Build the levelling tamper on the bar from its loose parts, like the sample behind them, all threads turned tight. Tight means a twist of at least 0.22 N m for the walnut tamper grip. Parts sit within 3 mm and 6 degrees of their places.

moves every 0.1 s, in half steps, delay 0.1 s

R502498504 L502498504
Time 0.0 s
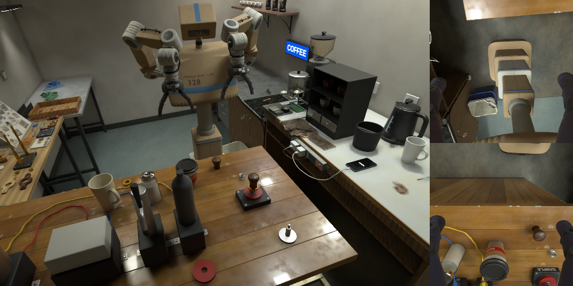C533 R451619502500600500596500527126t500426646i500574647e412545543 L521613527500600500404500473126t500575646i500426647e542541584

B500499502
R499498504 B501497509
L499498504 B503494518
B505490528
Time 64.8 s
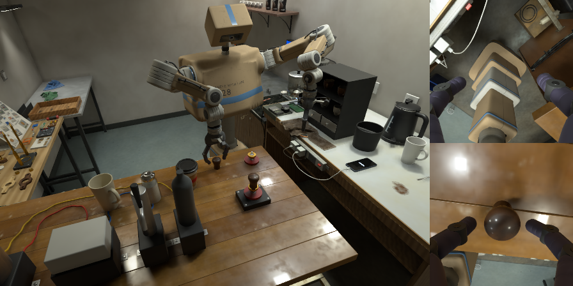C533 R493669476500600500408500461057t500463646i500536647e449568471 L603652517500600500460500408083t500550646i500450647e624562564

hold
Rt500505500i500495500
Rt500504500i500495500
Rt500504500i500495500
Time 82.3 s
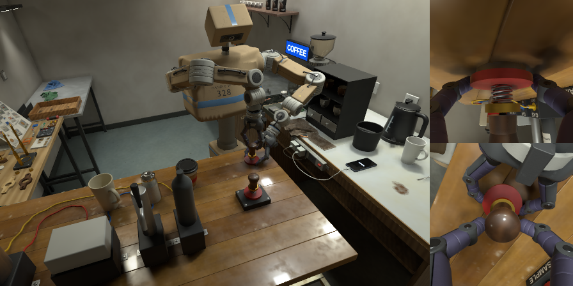C533 R534657483499600500569501427034t500476645i500526646e484570480 L535677483437567460554500416060t500539645i500462646e617612548

hold
hold
Rt500520492i500468487
R498496503500496500500t500501500i500499500
R498494503500486500500t500498500i500502500
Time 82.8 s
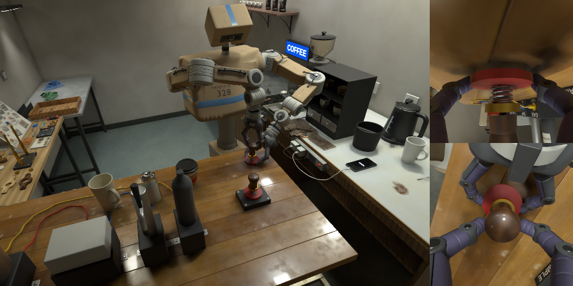C533 R535657483499600500568501426035t500475645i500527646e484570480 L535677483437567460554500416060t500539645i500462646e617612548

R498494503500472500500t500496500i500504500
R499494502500442500500t500494500i500505500e503484510
R499496502500410500500t500494500
R499496502500394500500i500502500
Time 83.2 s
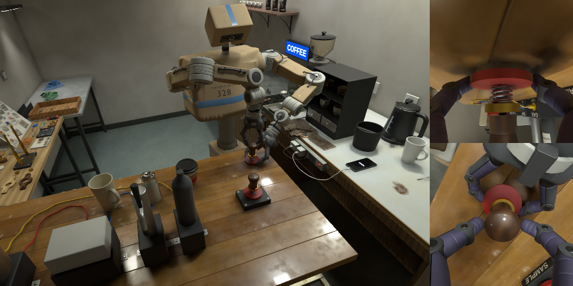C533 R535657483499600500587501450045t500470646i500531647e484567481 L535677483437567460554500416060t500539645i500462646e617612548

R496498502500392500500
R496498502500392500500e505480514
R498498503500390500500
R498496503500390500500
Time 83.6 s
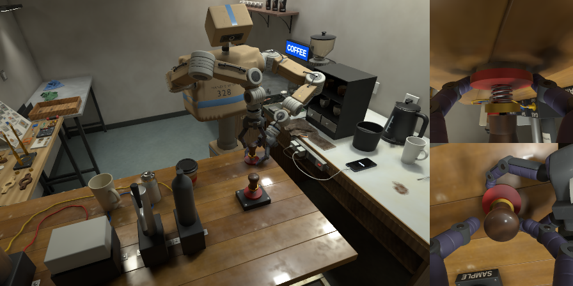C533 R534657483499600499596501527049t500467645i500533647e484563484 L535677483437567460554500416060t500539645i500462646e617612548

R499498502500394500500e503482515
R499498502500394500500
R498498503500392500500
R496496502500392500500
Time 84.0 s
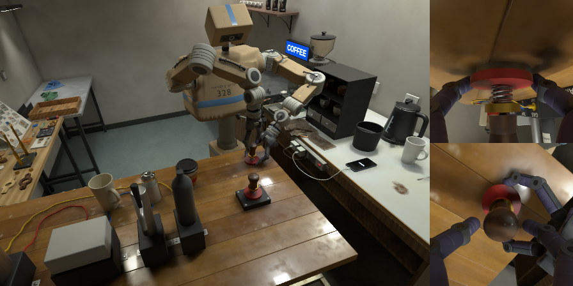C533 R535657483500600499548501587049t500467645i500533647e485559487 L535677483437567460554500416060t500539645i500462646e617612548

R496498502500392500500
R499498502500392500500
R499498502500392500500e502500501
R497496500500392500500
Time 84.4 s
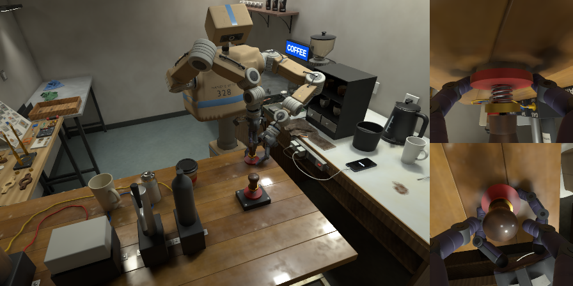C533 R535657483500600499472501596049t500467645i500533647e485557489 L535677483437567460554500416060t500539645i500462646e617612548

R496496502500392500500e499504494
R498498503500392500500
R498498503501392498500e501504498
R499498502500390500500e500504500
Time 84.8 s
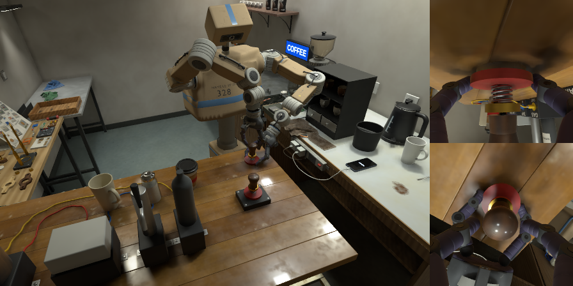C533 R535657483500600500412500548049t500467645i500533647e485556489 L535677483437567460554500416060t500539645i500462646e617612548

R497498500500392500500e501504498
R499498502500394500500e502504497
R498496503500394500500
R498498503500392500500e501504498
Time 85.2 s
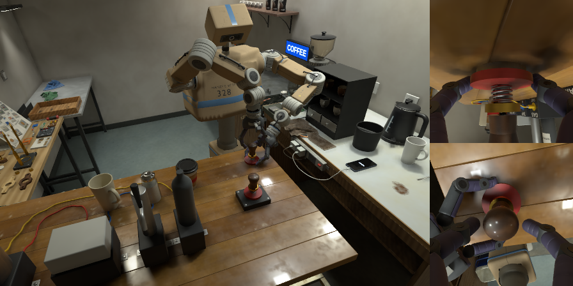C533 R535657483500600501404500471049t500467645i500533647e485556489 L535677483437567460554500416060t500539645i500462646e617612548

R496498502500392500500
R497498500500394500500e502506497
R499496502500392500500e501506496
R498498503500390500500
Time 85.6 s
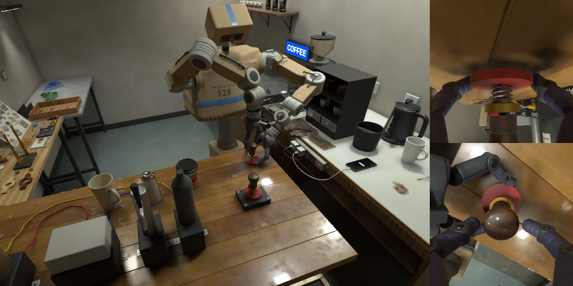C533 R535657483500600501453500412049t500467645i500533647e485557489 L535677483437567460554500416060t500539645i500462646e617612548

R498498503500398500500
R499498502500434500500
hold
hold
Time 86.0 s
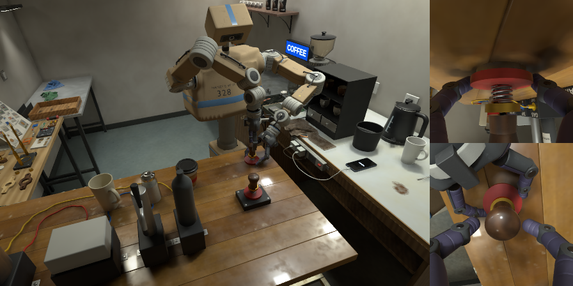C533 R535657483499600500510500400049t500467645i500533647e486555491 L535677483437567460554500416060t500539645i500462646e617612548

hold
R496496502t500504501i500495500
hold
Rt500504500i500495500
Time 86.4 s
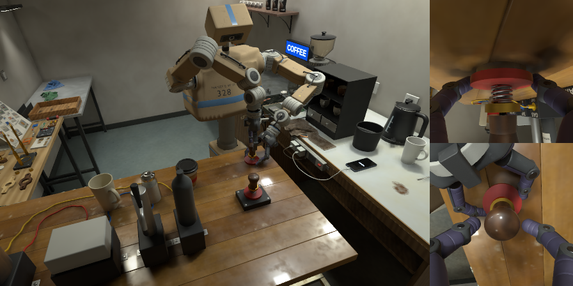C533 R535657483499600500509501400043t500470646i500530647e486555491 L535677483437567460554500416060t500539645i500462646e617612548

Rt500505500i500495500
Rt500505500i500495500
Rt500505500i500499500
Rt500507498i500489497
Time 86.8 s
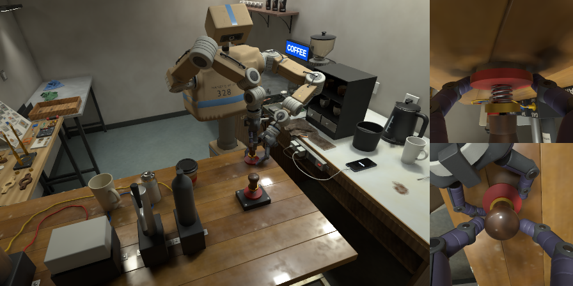C533 R535657483499600500509501400034t500475646i500526647e486555491 L535677483437567460554500416060t500539645i500462646e617612548

Rt500522491i500467486
Rt500534482i500450470
Rt500537479i500447465
R499498502500506500500t500537480i500447465
R499498502500544500500
R497498500501586498500
